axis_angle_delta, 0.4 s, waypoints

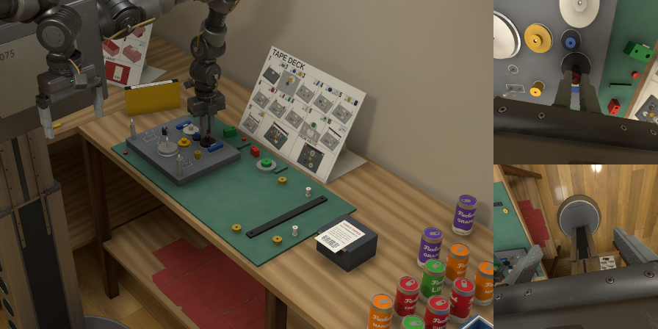R 316 -30 534, 0 0 -100, 0 -100 0, 110. L -2 605 91, 0 0 -100, 26 97 0, 13. Base. Camera 1506 -687 1335, -59 57 -57, 70 72 0

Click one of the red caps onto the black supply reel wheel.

right position: 0.0 0.0 0.0
left position: -0.1 0.0 -0.3; rotation: 0.98 0.15 0.15 0.1; gripper: 0.0
base: 0.0 0.0 0.0
